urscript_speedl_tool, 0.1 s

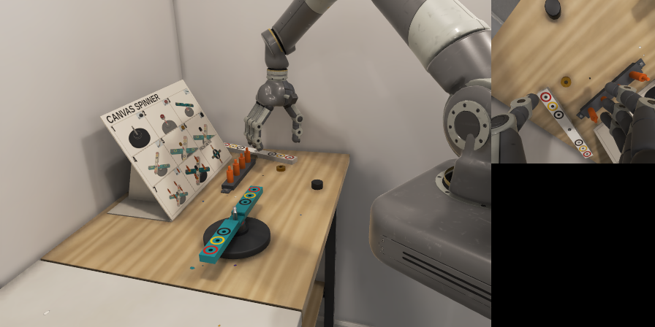R 62 405 1148, -7 100 -3, -92 -8 -39, 112, tips 0 -73 177, 30 63 178, 0 62 178, -30 64 179. Base. Camera 508, -2 39 92, 100 6 0

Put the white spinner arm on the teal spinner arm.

speedl(in_tool([-0.045, -0.009, -0.022, 0.05, -0.10, 1.41]), a=5)
rq_move(99)
set_thumb([0.000, 0.030, -0.010])
set_index([0.000, -0.033, 0.000])
set_middle([0.000, -0.033, 0.000])
set_ring([0.000, -0.031, 0.000])
set_base([0.000, 0.000, 0.00])
